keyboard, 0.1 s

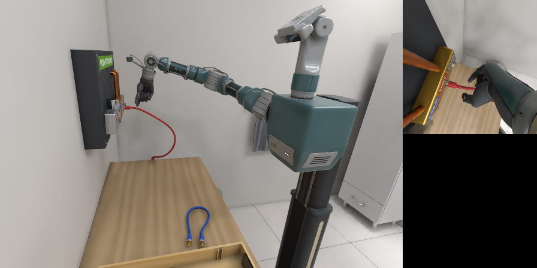R -309 241 1066, -25 83 -49, -13 47 87, 19, tips 15 23 124, 15 71 125, 6 43 74, -10 41 65, -22 40 59. Base. Camera 635, 2 34 94, 100 -6 0

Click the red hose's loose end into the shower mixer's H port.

> d8 f4 w17 k2 e4 little 1 -1 1
